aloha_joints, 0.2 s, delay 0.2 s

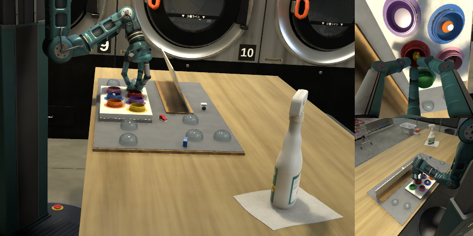R joints -55 -7 128 -38 -101 -125, 283 178 80, 0 0 -100, -97 25 0, 12, tips 0 -16 152, 13 8 152, -10 6 151. Torso joints 696. Base. Camera 1205 -1396 560, -41 86 -31, 89 45 8
[-0.967, -0.121, 2.227, -0.664, -1.769, -2.176, 0.08, 0.000, -0.016, 0.152, 0.013, 0.008, 0.152, -0.010, 0.006, 0.151, 0.696, 0.000, 0.000, 0.000]

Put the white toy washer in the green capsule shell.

[-1.045, -0.031, 2.279, -0.719, -1.919, -2.219, 0.08, 0.000, -0.016, 0.152, 0.013, 0.008, 0.152, -0.010, 0.006, 0.151, 0.696, 0.000, 0.000, 0.001]
